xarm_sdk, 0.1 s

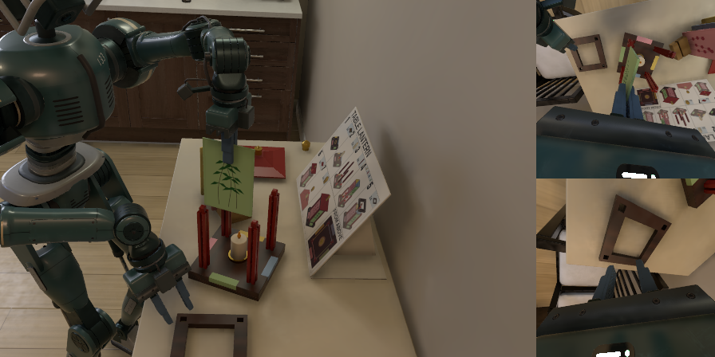R 554 -245 126, 38 6 -93, 39 89 22, 36. L 538 -32 362, 1 -1 -100, -14 99 -1, 2. Base. Camera 981 -742 895, -37 73 -57, 88 48 5
right.set_servo_cartesian([554.3, -244.9, 126.2, 166.9, 18.2, 152.0])
right.set_gripper_position(278)
left.set_servo_cartesian([538.1, -32.1, 361.9, -179.6, 0.5, -171.9])
left.set_gripper_position(18)
base.move(0.0, 0.0, 0.0)

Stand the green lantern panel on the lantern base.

left.set_servo_cartesian([539.4, -31.7, 357.9, -180.3, 0.3, -172.4])
left.set_gripper_position(1)
base.move(-0.1, 0.0, 0.0)
